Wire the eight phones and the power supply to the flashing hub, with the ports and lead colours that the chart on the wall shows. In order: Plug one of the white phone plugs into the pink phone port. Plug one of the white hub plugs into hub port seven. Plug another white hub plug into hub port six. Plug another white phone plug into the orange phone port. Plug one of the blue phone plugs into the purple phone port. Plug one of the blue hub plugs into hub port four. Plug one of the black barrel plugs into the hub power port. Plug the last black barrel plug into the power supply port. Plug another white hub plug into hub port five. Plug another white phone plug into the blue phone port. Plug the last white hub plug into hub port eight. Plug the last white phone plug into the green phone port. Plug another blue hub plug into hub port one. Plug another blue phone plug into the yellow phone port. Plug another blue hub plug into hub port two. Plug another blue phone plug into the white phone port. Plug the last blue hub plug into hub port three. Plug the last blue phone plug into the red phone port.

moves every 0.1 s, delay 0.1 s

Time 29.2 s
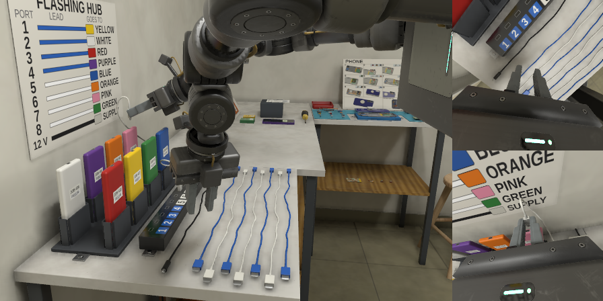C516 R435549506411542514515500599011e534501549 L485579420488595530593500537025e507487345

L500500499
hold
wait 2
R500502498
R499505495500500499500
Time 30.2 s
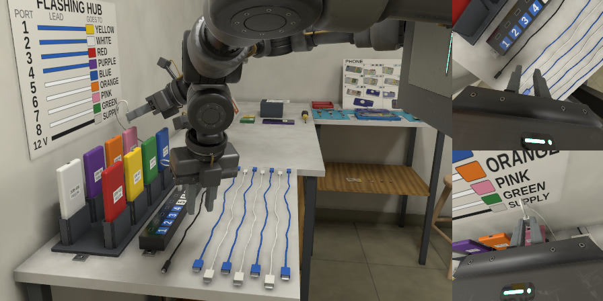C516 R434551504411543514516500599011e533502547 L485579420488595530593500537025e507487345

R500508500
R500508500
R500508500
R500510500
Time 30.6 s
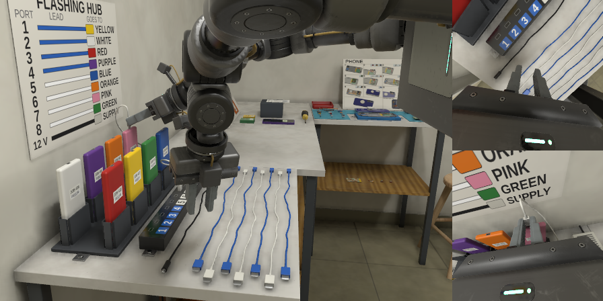C516 R434554504411543514516500599011e533503547 L485579420488595530593500537025e507487345

R500513500
R500515500
R500514501500499498500
R500510501
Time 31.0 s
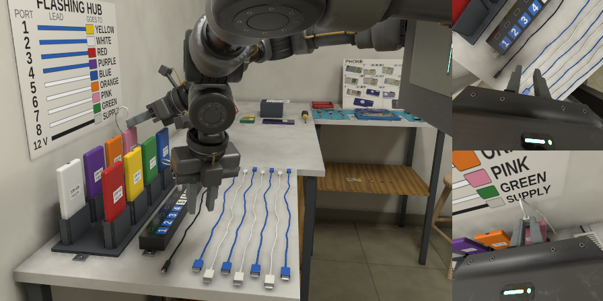C516 R434556503410542514516500599011e533504547 L486578420488595530593500537025e507487345

R500507501
R500504501
R500503501
R500503500
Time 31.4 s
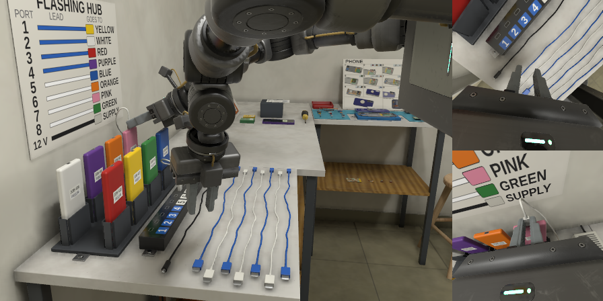C516 R434556504410542514515500599011e533504547 L486579420488595530593500537025e507487345

hold
hold
R500501500
R500499500
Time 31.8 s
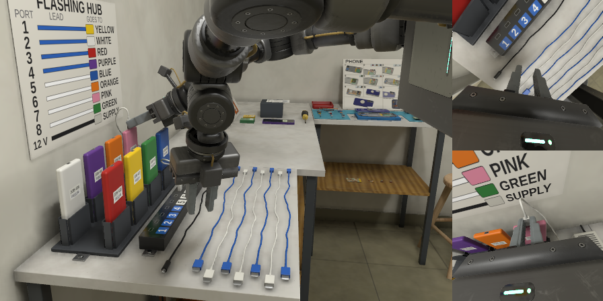C516 R434556504411543514515500599011e533504547 L486579420488595530593500537025e507487345

R500498500
hold
hold
hold
hold
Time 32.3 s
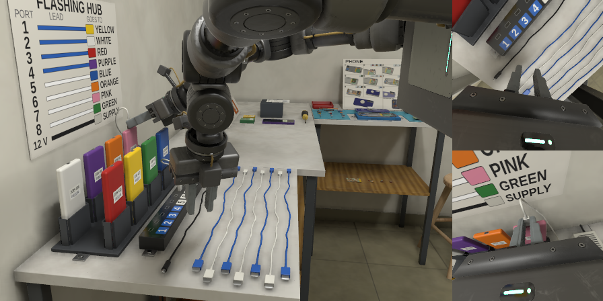C516 R434556504411543514515500599011e533504547 L485579420488595530593500537025e507487345

hold
R500500500500500500510
R501500500500500500508
R501500500
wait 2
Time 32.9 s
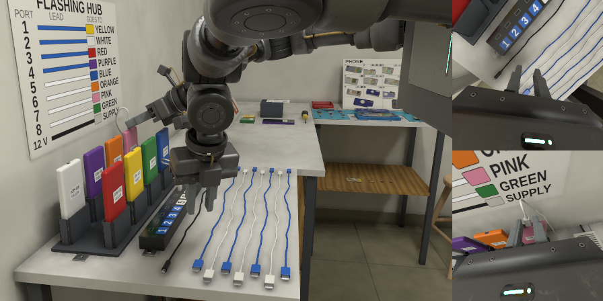C516 R434555504411543513515500599019e533504547 L485579420488595530593500537025e507487345

hold
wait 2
R504498499
R508495499
R516492499500499500500 L501501499498501500500
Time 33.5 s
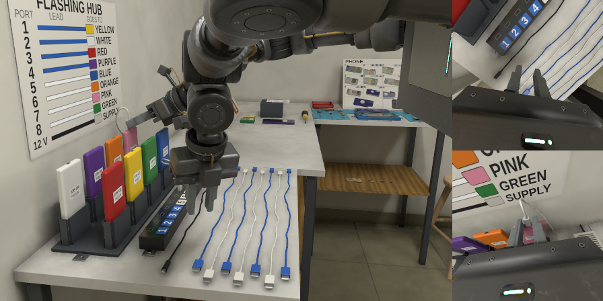C516 R435556504411543513515500599019e533504547 L485579420488595530593500537025e507487345

R524491499500498500500 L501502496496503500500
R533494501500494499500 L502503493493505499500
R539498504500490499500 L503504489490507499497
R544505508500485498500 L505506486487509499500
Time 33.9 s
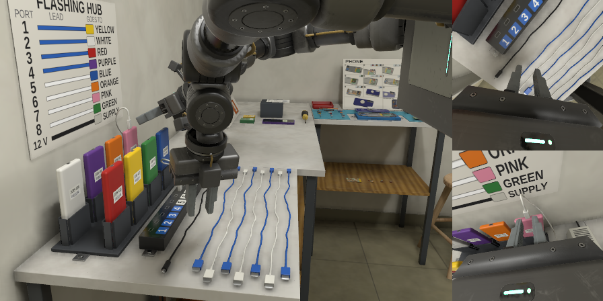C516 R443553503411544511512500599019e537503553 L486579419490596526594501534025e507486347

R548511510500482497500 L505507484484510499500
R550515512500479496500 L505507483483510498500
R551517513500478496500e552502542 L504507483483511498500
R549517513501478496500e551502536 L505507482484511498500
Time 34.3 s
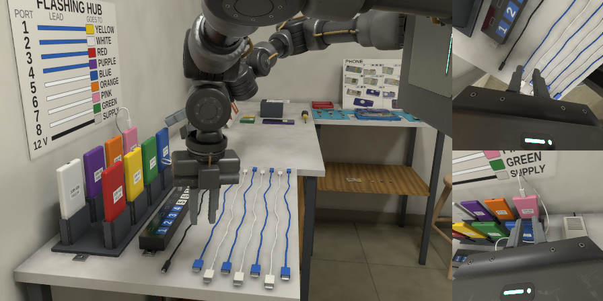C516 R461556507412547491490499600019e552501569 L487582413494599508598504522022e506483356

R546516511502479496500e546500529 L504506482484511498500
R540516510505481494500e535493521 L504506482483511498500
R533516509508483492500e523491513 L503506483483511499497
R524514508511486490500e509487505 L504506483484511499500
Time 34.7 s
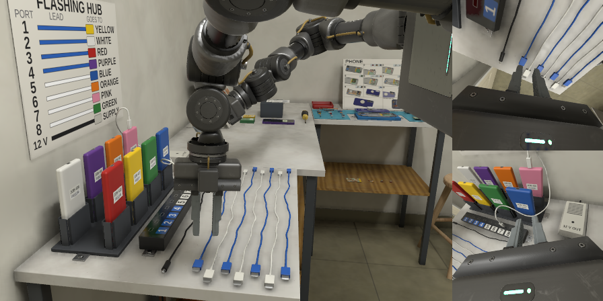C516 R478562511420553470464498593019e569501581 L489585406496599487600505506022e505481366

R518514507513488488500e497483500 L503506482484510498500
R514513506515489488500 L503505483485509498500
R513513506515489487500 L502504486487508499500
R513513506516490487500 L502503490491506499500
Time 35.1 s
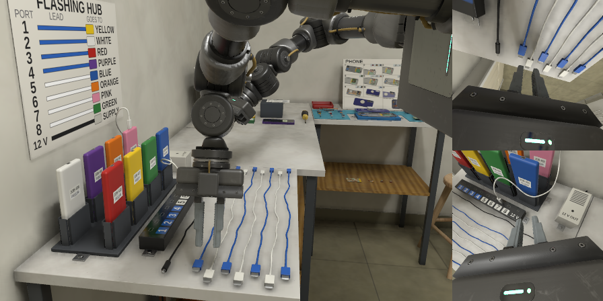C516 R486567514434568468448489585019e570496581 L490587400495594467600502491019e505482377

R513512507516490487500 L501502494494504499500
R514512507516490488500 L501501497497502500500
R514512507515490488500
R514512508516490488500
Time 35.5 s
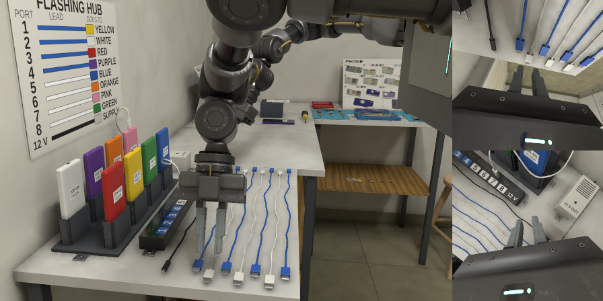C516 R491572517450583475434483574019e563490577 L491588397494591459599500485019e506484382

R513511508516490487500
R513511508516490487500
R514511507516490487500
R514511508515490488500
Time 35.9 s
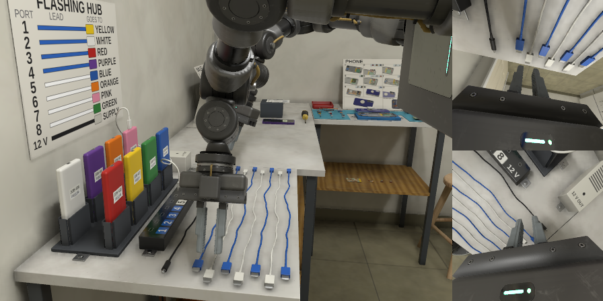C516 R496577520467594488422481560019e554485571 L491588397493591459599500485019e506484382

R514510508515489488500
R513510509515489488500
R513510508516490488500e475500474
R513509508516490488500e476504474
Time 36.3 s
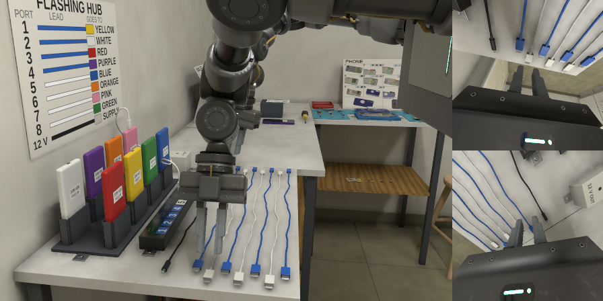C516 R502581523483598504412483544019e545482562 L491588397493591459599500485019e506484382

R513509508516490488500
R513509509516490488500
R513509509515490488500e476499465
R512507508514491489500
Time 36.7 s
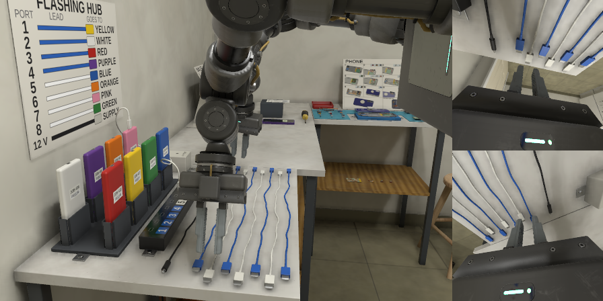C516 R507585526497597523405490529019e536483551 L491588397493591459599500485019e506483382

R509505507512492490500
R507504505509494493500
R505503504506496495500
R503502502503498498500
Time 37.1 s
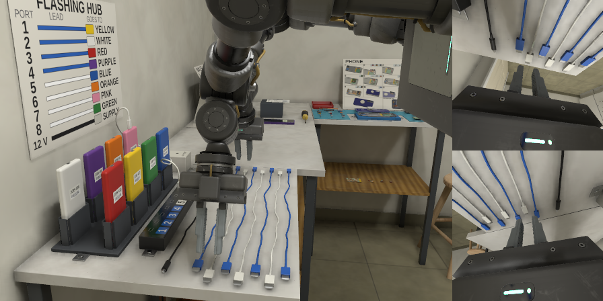C516 R510587529506592539402499518019e529484541 L491588397494591459599500485019e506483382

hold
hold
hold
R500503500 L500503500
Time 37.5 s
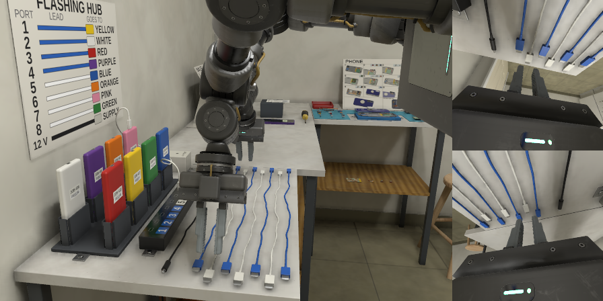C516 R511588530507591541401500516019e529485539 L491588397494591459599500485019e506483382

R500507500 L500507499
R500513500501499500500 L500513499499500500500
R500517500 L500517499
R500518500 L500519500
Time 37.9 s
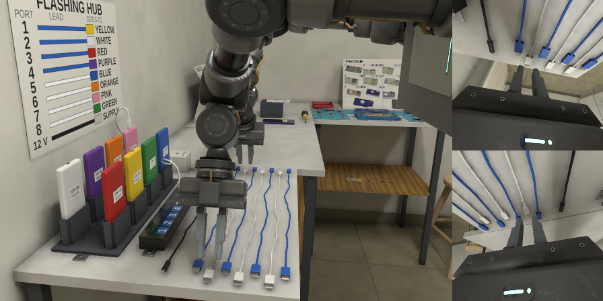C516 R511591530507590542401500515019e528486539 L491591396494591458599500485019e506485383

R500517500 L500517500
R500512500 L500512500
R500508500 L500508500
hold
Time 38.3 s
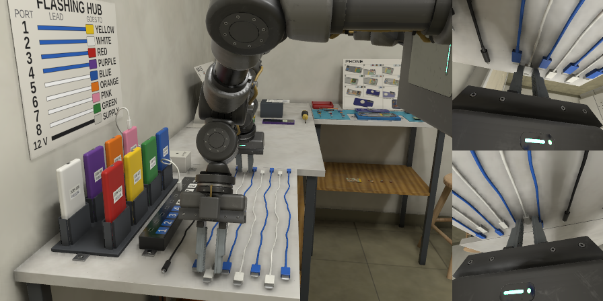C516 R511597530507590542401500515019e527492537 L491597396494590458599500485019e506491384

hold
hold
R500500500500500500481 L500502500500500500481
hold
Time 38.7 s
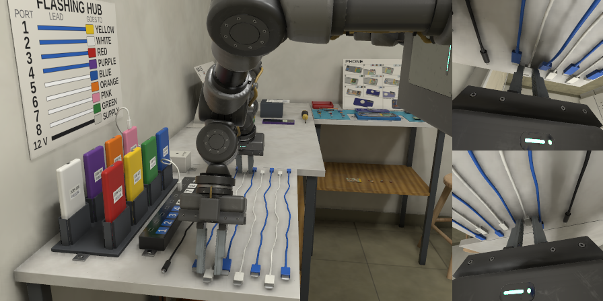C516 R511598530506590542401500515019e527492537 L491597396494590458599500485019e506491385

hold
hold
R499500499
hold
hold
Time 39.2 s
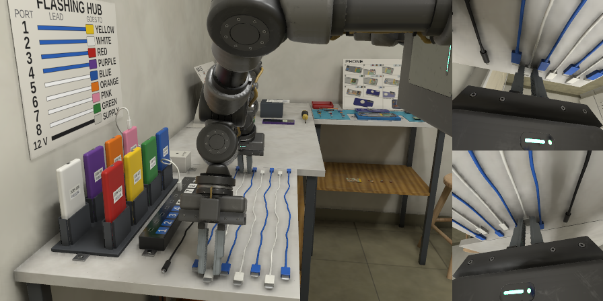C516 R511598530506590542401500515011e527492537 L491597396493590457599500485015e506492385

R500500500
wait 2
R500497500 L500498501
R500494499499500500500 L500495501501500499500
R499489498496501501500 L500490502504500499500
R499486496493501501500 L501485504507499499500
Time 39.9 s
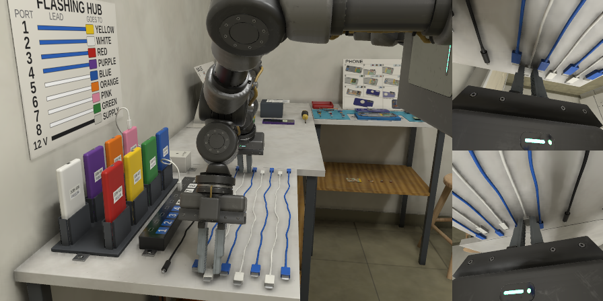C516 R511597530506591542401500515011e527492537 L491597397494591458599500485015e506491385

R499481492489503502500 L502481508512498499500
R498479489486504503500 L501479511515496499500
R495477488483505504500 L500481514518494499500
R493477489481506505500 L499483516519493499500
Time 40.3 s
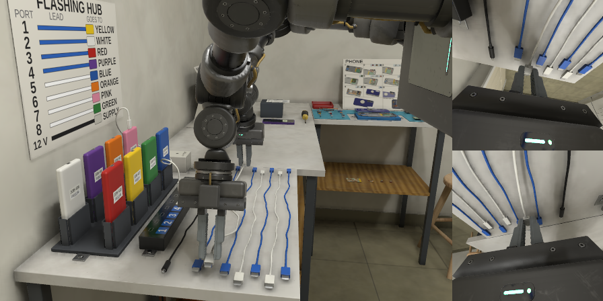C516 R510590527505595530402499518011e532486545 L491590399496595470599501487015e505484375

R490476491481508506500 L498487518519491501500
R489475492482510507500 L496489520519489502500
R487474492482511507500 L496491521518488503500
R486474492483511507500 L495491520518488503500e503502471
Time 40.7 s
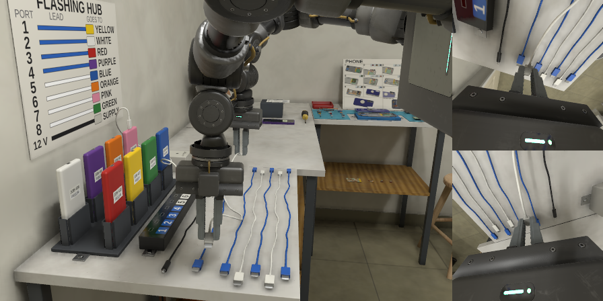C516 R507581523499600506404498528011e542481558 L490585406497600494600503499015e505482361

R485474493483512507500e527495525 L495491520518488503500
R486474493483512508500 L494490520518487503500
R486473493483511508500 L495491520518487503500
R485473493483511508500 L495491520518487504500
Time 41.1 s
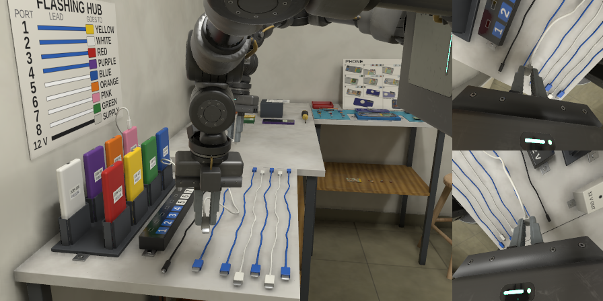C516 R501571520489598484410497543011e552479568 L488581414492598517598506517015e506483350

R483473493484512508500 L495491520518487504500
R483475491485513509500 L494490521518487504500
R481477488487514510500 L493491521517488504500
R479479486489515510500 L493491521517487505500
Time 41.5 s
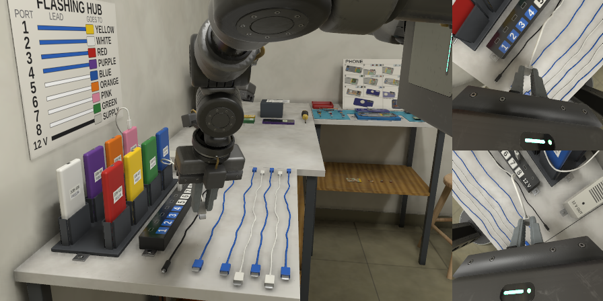C516 R495561517475591467418498557011e561481575 L486578422482591537594504535015e508488341

R477480485491516511500 L493493523515486506500
R477481483492516511500 L493496524513485507500
R476481483492517512500 L493498528511484508500
R476481484492517512500 L493500530510483509500
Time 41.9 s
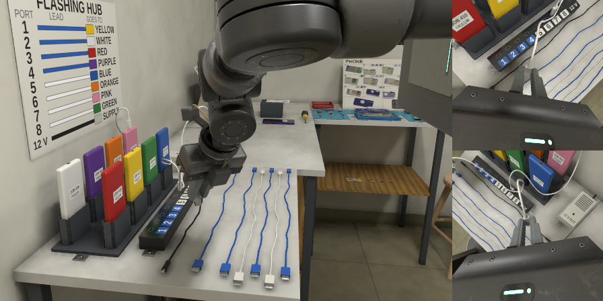C516 R487553512455581463432496573011e564483577 L483575430468581549585502552015e509495338

R476482484493517511500e491500494 L493501530509482510500e493518529
R476481484493517511500e488499492 L493501530508482511500
R476480483493517512500e485500490 L493501529508482511500
R477481484492517512500e484501489 L493501530508482510500
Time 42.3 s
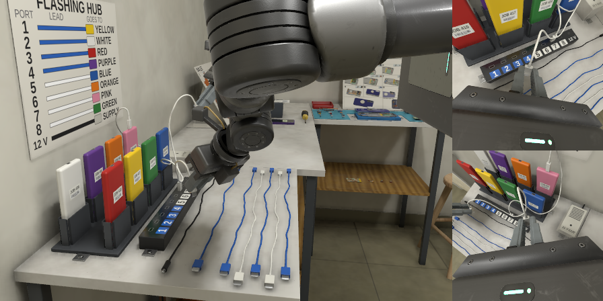C516 R478546505436570468451496587011e560484575 L480575442447569549571504571015e506502348

R480483487493515510500e483501488 L493500529508482510500
R483485489494513509500e484500488 L494500529508483510500
R487489492496510507500e487501490 L494501528508483510500
R491493494498507505500 L492502527508482510500
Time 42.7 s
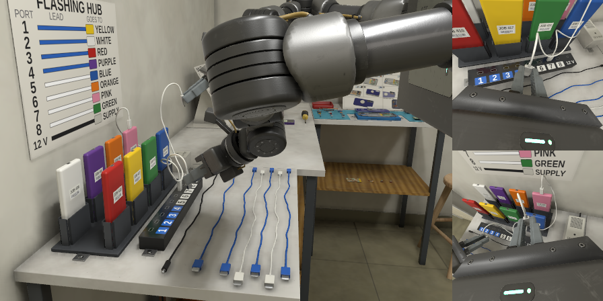C516 R470539500422557476471499596011e554484571 L477575453428556541551504586015e506511364

R496496497499503502500 L490505525506482508500
L487508523505483506500
R500499500 L486510518503485504500
L485511514501487503500
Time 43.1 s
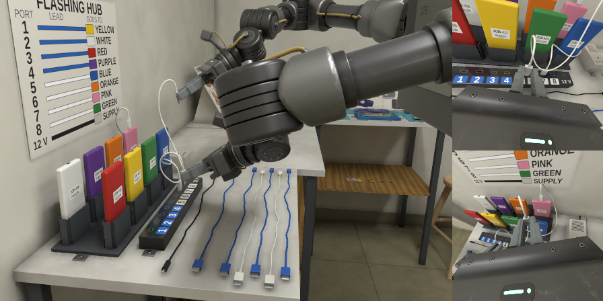C516 R467537499418554480476500597011e552484569 L473577463415545526530500595015e509523380

L488510508500491501500
L491507505500494500500
hold
hold
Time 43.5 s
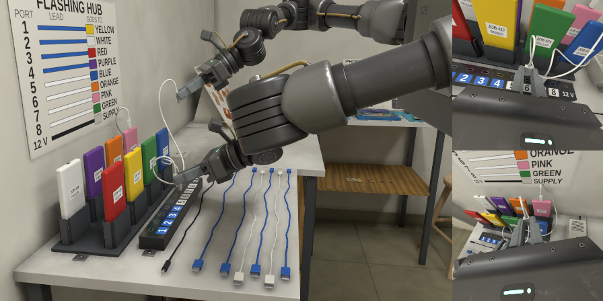C516 R467537499418554480476500597011e552484569 L469581467411543515516500599015e513528389

L500500500500500500500
hold
hold
L499503503
L499506505499500501500
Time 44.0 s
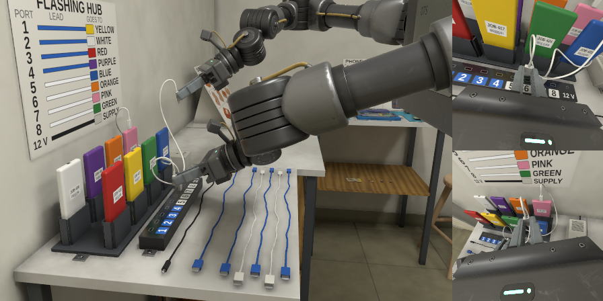C516 R467537499418554480476500597011e552484569 L468581467411543514515499599015e513529390

L499508506
L500509505
L500509503
L501509501
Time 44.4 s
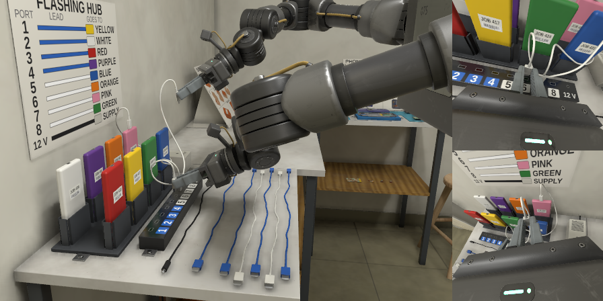C516 R467537499418554480476500597011e552484569 L468584469410542514515501599015e514528393

L500508499
L500508500
L500508500
L500510500
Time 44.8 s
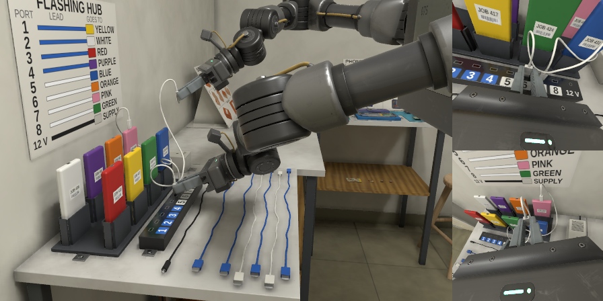C516 R467537498418554480476500597011e552484569 L468587469410542514515500599015e515529395

L500512500500500499500
L500513500
L499513500
hold
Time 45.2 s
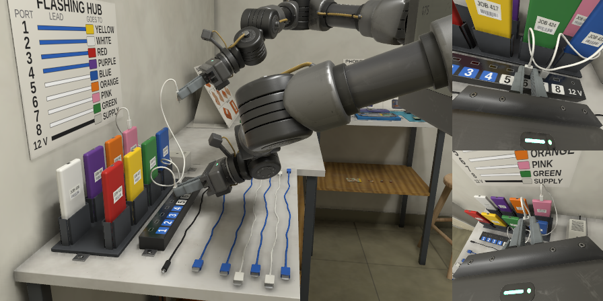C516 R468536498418554480476500597011e552484569 L468589469410541513515500599015e515529396

L499506500
L499504500
L499503500
hold
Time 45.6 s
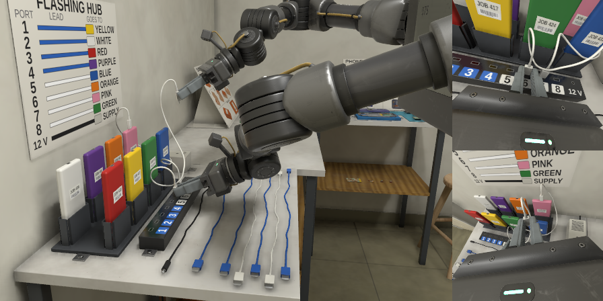C516 R467537498418554480476500597011e552484569 L468589469410541513515500599015e515529396

hold
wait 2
L500501500
L500499500
hold
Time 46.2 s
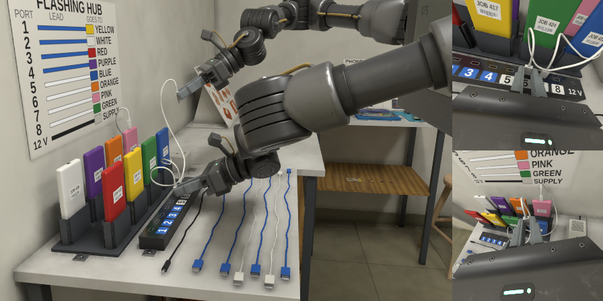C516 R467537498418554480476500597011e552484569 L468589469410542513515500599015e515529396

hold
hold
L500499500
L500499500500500500510
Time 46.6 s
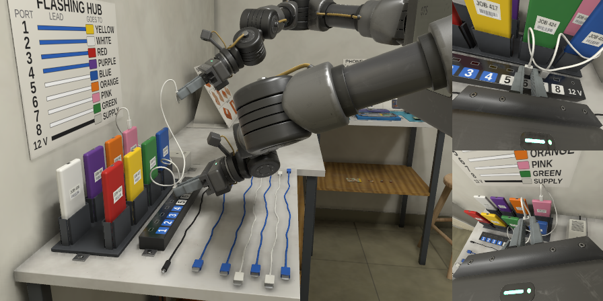C516 R467537499418554480476500597011e552484569 L468589469411543514515500599015e515529395

hold
L500500500
hold
hold
